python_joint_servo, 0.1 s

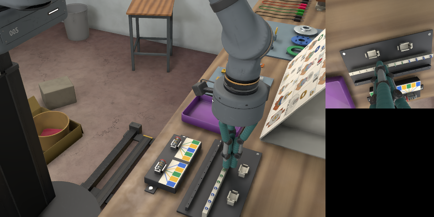R joints 3 -9 66 80 -10 39 -35, 652 35 836, 0 0 -100, 50 -86 0, 2. Torso joints 841. Camera 760 -522 1391, -35 72 -60, 90 43 -1
arm.servo_j([0.054, -0.154, 1.148, 1.397, -0.177, 0.688, -0.606])
arm.gripper.move(0.002)
torso.move(0.841)

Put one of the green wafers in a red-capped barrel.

arm.gripper.move(0.000)
